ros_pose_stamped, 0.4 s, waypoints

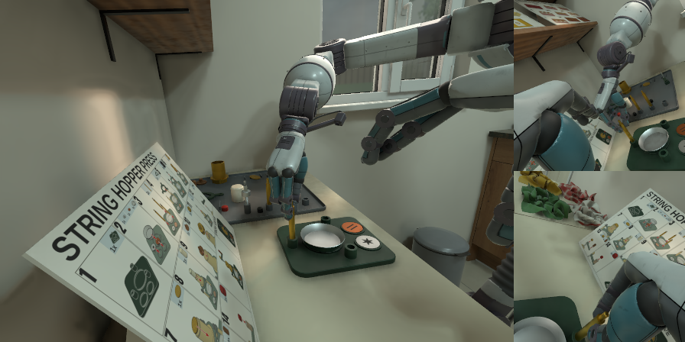R 670 -23 106, 1 5 -100, 56 82 5, 1, tips 22 42 153, 24 71 155, 9 56 79. L 536 192 234, 26 -36 -90, -51 73 -45, 119, tips 21 14 152, 30 -130 154, 6 -130 154. Base. Camera 742 435 344, -1 -95 -30, -100 4 -7
right_pose: {position: {x: 0.6702, y: -0.0226, z: 0.1065}, orientation: {x: -0.295, y: -0.955, z: -0.025, w: 0.002}}
right_gripper: {position: 0.0012}
right_thumb: {thumb_x: 0.0216, thumb_y: 0.0419, thumb_z: 0.1528}
right_index: {index_x: 0.0242, index_y: 0.0710, index_z: 0.1551}
right_middle: {middle_x: 0.0086, middle_y: 0.0561, middle_z: 0.0788}
left_pose: {position: {x: 0.5357, y: 0.1919, z: 0.2337}, orientation: {x: -0.293, y: 0.928, z: -0.218, w: 0.070}}
left_gripper: {position: 0.1190}
left_thumb: {thumb_x: 0.0214, thumb_y: 0.0136, thumb_z: 0.1519}
left_index: {index_x: 0.0299, index_y: -0.1297, index_z: 0.1536}
left_middle: {middle_x: 0.0058, middle_y: -0.1303, middle_z: 0.1544}
base: {forward: 0.0000, left: 0.0000, turn_left: 0.000}

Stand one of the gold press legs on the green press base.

right_pose: {position: {x: 0.6707, y: -0.0224, z: 0.0966}, orientation: {x: -0.295, y: -0.955, z: -0.022, w: 0.001}}
right_gripper: {position: 0.0000}
right_thumb: {thumb_x: 0.0224, thumb_y: 0.0503, thumb_z: 0.1509}
right_index: {index_x: 0.0252, index_y: 0.0626, index_z: 0.1526}
right_middle: {middle_x: 0.0086, middle_y: 0.0553, middle_z: 0.0788}
left_pose: {position: {x: 0.5358, y: 0.1919, z: 0.2339}, orientation: {x: -0.294, y: 0.929, z: -0.213, w: 0.068}}
left_thumb: {thumb_x: 0.0213, thumb_y: 0.0135, thumb_z: 0.1519}
left_index: {index_x: 0.0300, index_y: -0.1296, index_z: 0.1536}
left_middle: {middle_x: 0.0058, middle_y: -0.1301, middle_z: 0.1545}
base: {forward: -0.0005, left: -0.0003, turn_left: 0.000}
